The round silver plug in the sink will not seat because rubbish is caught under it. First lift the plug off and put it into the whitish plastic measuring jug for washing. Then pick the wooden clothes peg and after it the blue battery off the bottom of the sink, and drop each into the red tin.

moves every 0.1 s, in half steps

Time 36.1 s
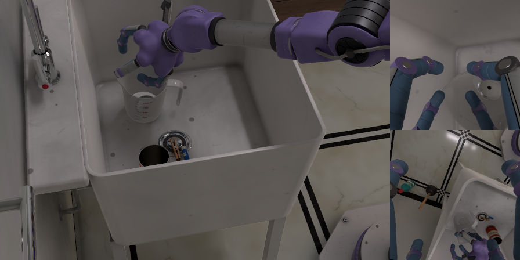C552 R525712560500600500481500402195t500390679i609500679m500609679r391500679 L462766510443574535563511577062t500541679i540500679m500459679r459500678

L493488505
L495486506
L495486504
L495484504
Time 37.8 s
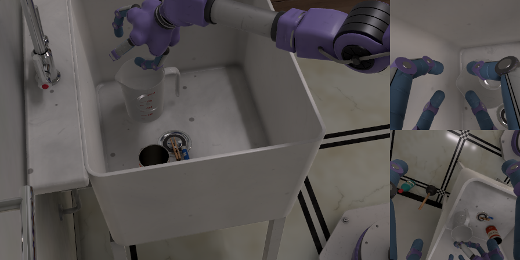C552 R525712560500600500481500402195t500390679i609500679m500609679r391500679 L461752511448579532563510577062t500541679i540500679m500459679r459500678

L504502497503494495500
L509504496504490493500t500494500i495500500r505500500
L510504494507488490500t500494499i496500499m500506499r504500499
L515508492508484488500t500497499i494500498m500505498r505500498
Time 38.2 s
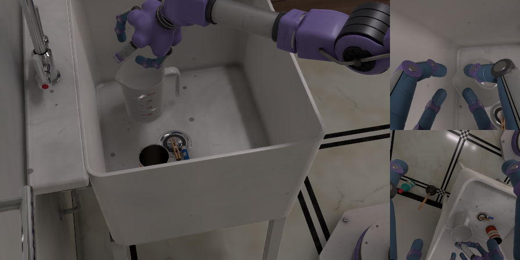C552 R525712560500600500481500402195t500390679i609500679m500609679r391500679 L463753510450581531559505581048t500533679i533500679m500465679r467500679

L514508489509480487500t500492497i486500495m500512495r514500495
L516510490510478485500t500498499i496500499m500503499r503500499
L516512490510478485500t500493497i492500496m500509497r508500496
L516512490510478485500t500503502i507500503m500496503r493500503
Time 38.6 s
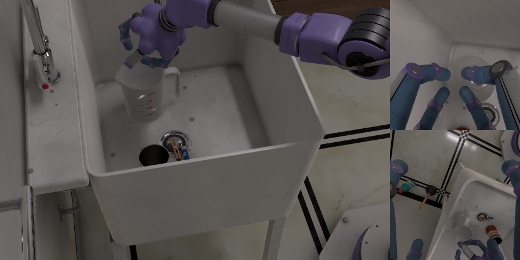C552 R525712560500600500481500402195t500390679i609500679m500609679r391500679 L466755508453583530546494589035t500528677i524500676m500473676r476500676

L517512488510478485500
L517512488508478484500
L517514488507478486500
L516514490507478486500
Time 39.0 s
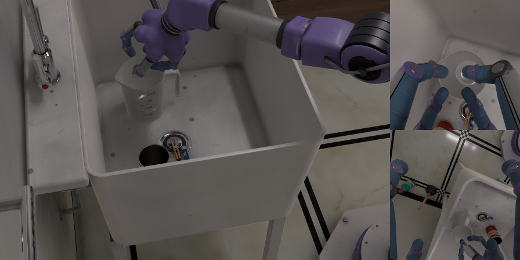C552 R525712560500600500481500402195t500390679i609500679m500609679r391500679 L470758505458586528530484594041t500531679i530500679m500470679r470500679

L519516489507478486500
L516514490507478486500
L519518489507478486500
L517518488507478486500
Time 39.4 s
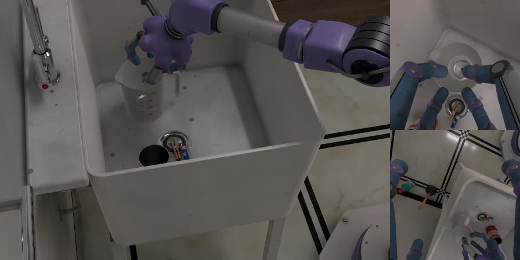C552 R525712560500600500481500402195t500390679i609500679m500609679r391500679 L474761503462589527513476596042t500531679i530500679m500470679r470500679

L517518488507478486500
L514514489506480488500
L513514491505482491500
L510510494504486493500
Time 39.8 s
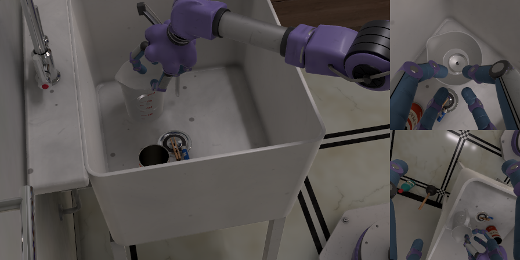C552 R525712560500600500481500402195t500390679i609500679m500609679r391500679 L477764501466591526496471596042t500531679i530500679m500470679r470500679

L506506496503492495500
hold
hold
hold
L500508500
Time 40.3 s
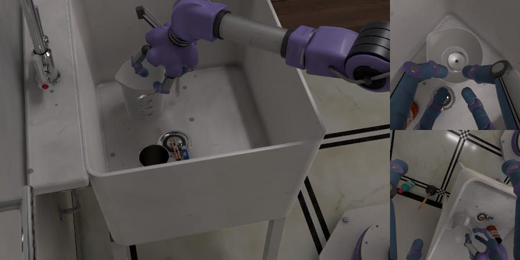C552 R525712560500600500481500402195t500390679i609500679m500609679r391500679 L478765501467591526492470595042t500531679i530500679m500470679r470500679

L500516500
L500522500
L499526502
L500530500
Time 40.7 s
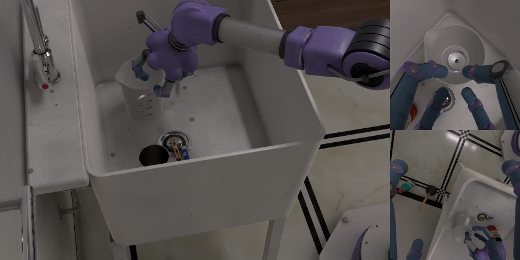C552 R525712560500600500481500402195t500390679i609500679m500609679r391500679 L478769501467591525492470595042t500531679i530500679m500470679r470500679

L500532500
L500530500
L500530500
L500526500498500499500
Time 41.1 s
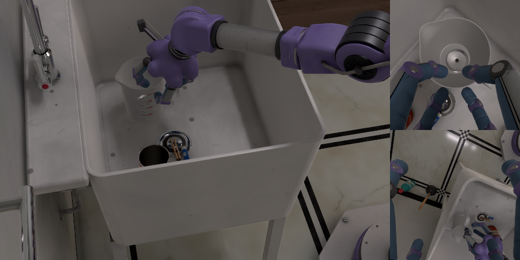C552 R525712560500600500481500402195t500390679i609500679m500609679r391500679 L478776501468591525492471595042t500531679i530500679m500470679r470500679

L500518500t500495500i495500500m500505500r505500500
L502508501
L504504497t500495500i494500500m500505500r505500500
L503500499t500495500i494500500m500505500r505500500
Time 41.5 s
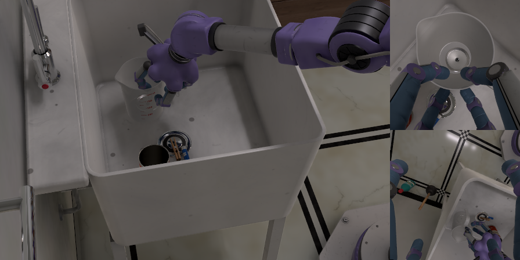C552 R525712560500600500481500402195t500390679i609500679m500609679r391500679 L478778500468591525492471595033t500526679i526500679m500474679r474500679

L503500499t500495500i494500500m500505500r505500500
L503500499t500495500i494500500m500505500r506500500
Lt500495500i494500500m500505500r506500500
L503500499t500495500i494500500m500505500r506500500
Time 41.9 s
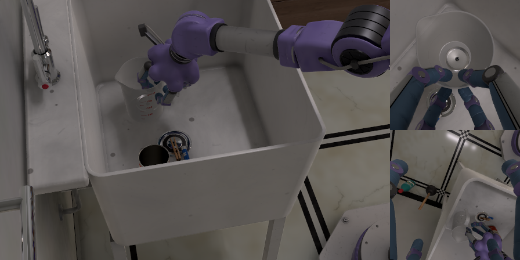C552 R525712560500600500481500402195t500390679i609500679m500609679r391500679 L479778500468591525492471595021t500520679i519500680m500479679r480500679

Lt500494500i494500500m500505500r506500500
Lt500494499i493500499m500506499r506500499
Lt500494499i493500499m500506499r501500499
Lt500494500i493500499m500503500
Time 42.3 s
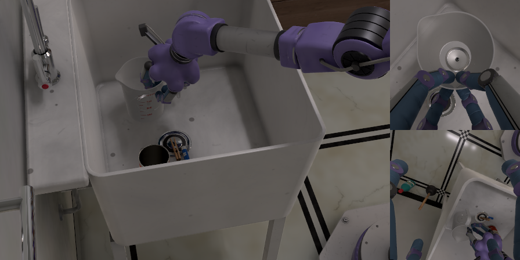C552 R525712560500600500481500402195t500390679i609500679m500609679r391500679 L479778500468591525492471595011t500515679i514501680m500484679r484499680

Lt500494499i498499499m500501499
Lt500493499m500500499
Lt500496497i492500496m501507497r506501497
Lt500493495i485501492m501515493r513501493
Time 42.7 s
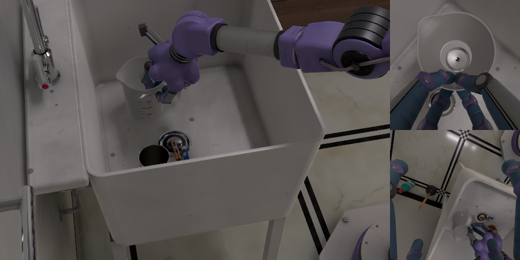C552 R525712560500600500481500402195t500390679i609500679m500609679r391500679 L479778500468591525492471595008t500511680i513499680m500483680r483499679

L500498500t500489492i479501488m501521488r519501489
L500494500t500487492i479500487m501520488r519501489
L502488501500502500500t500490495i482500490m501516491r516500492
L506488501498504499500t500492496i486500492m501513493r512500494
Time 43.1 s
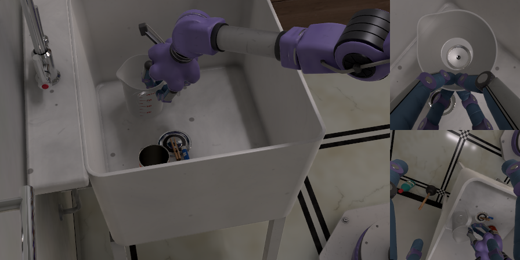C552 R525712560500600500481500402195t500390679i609500679m500609679r391500679 L479777500468592525492472596004t500510678i511500679m499486679r485499678

L513492502498508499500
L516494504497510496500t500491495i484500491m501515492r513500492
L518496505497510496500t500490494i482500489m501516490r515500491
L518496505496510495500t500489493i481500488m501518489r517500490
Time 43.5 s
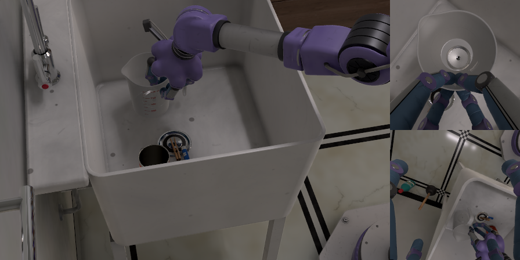C552 R525712560500600500481500402195t500390679i609500679m500609679r391500679 L482776501472593524498474596005t500510679i511500680m499486679r485499679

L519500503496510495500i480500488m501519489
L516498504496512495500r518500490
L519498503496512495500
L519498503497510496500
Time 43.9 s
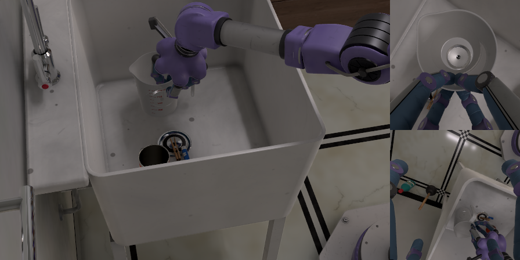C552 R525712560500600500481500402195t500390679i609500679m500609679r391500679 L486776501477595523505477597004t500510678i511500679m499486679r485499679

L519498503497510496500
L518500505496510495500
L518498505496512495500m502518489
L518498505496512495500
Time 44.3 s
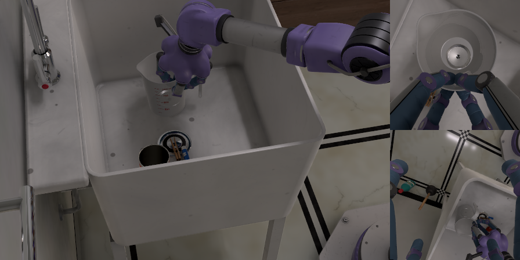C552 R525712560500600500481500402195t500390679i609500679m500609679r391500679 L490776502481596522511480597004t500510678i511500679m499486679r485499679

L519498503496510495500
L518498505495510497500
L520500505496512498500
L518500505497512496500
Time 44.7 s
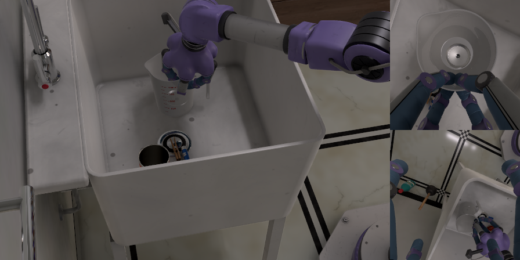C552 R525712560500600500481500402195t500390679i609500679m500609679r391500679 L494776503485597520519483597004t500510678i511500679m500486679r485499679

L518500505496510495500
L518498505495510497500
L520498505495510497500
L518498505496510495500
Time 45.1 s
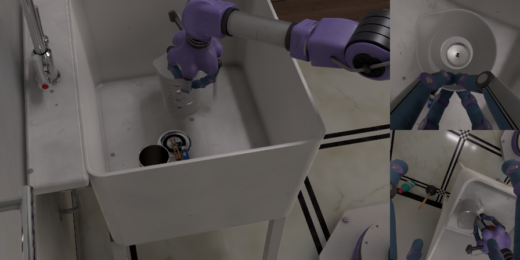C552 R525712560500600500481500402195t500390679i609500679m500609679r391500679 L498776504489598517526486596004t500510678i511500679m500487679r485499679

L515502505496510495500
L513504505496510498500
L512508504496508498500t500488493m500518489r517501490
L506510501
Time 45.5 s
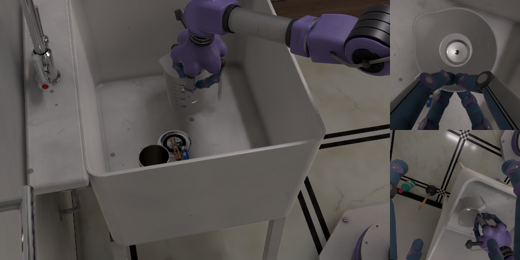C552 R525712560500600500481500402195t500390679i609500679m500609679r391500679 L501777505492599515532488594004t500510678i511500679m499487679r485500679

L502508501
hold
L500502500
hold
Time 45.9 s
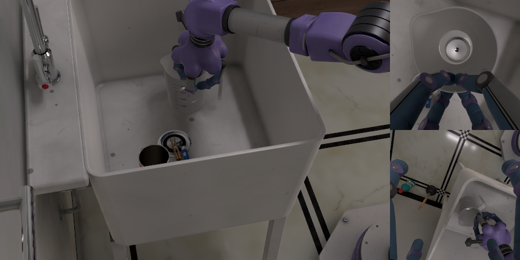C552 R525712560500600500481500402195t500390679i609500679m500609679r391500679 L502778505492599515532488594004t500510678i510500679m499487679r485500679

hold
Lt500489493
Lt500493495i487500491m501512492r512500492
Lt500502498i499500496m501502497r503500497
Lt500508501i507500500m501495500r497500500
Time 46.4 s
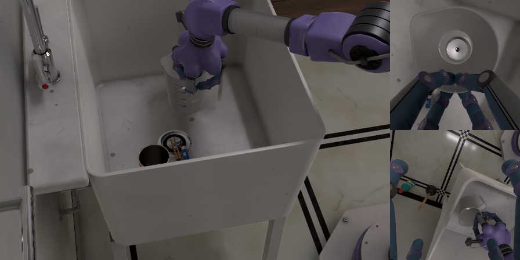C552 R525712560500600500481500402195t500390679i609500679m500609679r391500679 L502778505492599515532488594006t500512677i512501678m499486678r484500678

Li508500500m501494500r496500500
Lt500506501i508499501m501494501r496500501
Lt500507501i509499501m500493501r494500501
Lt500508500i508500501m500493501r492500501
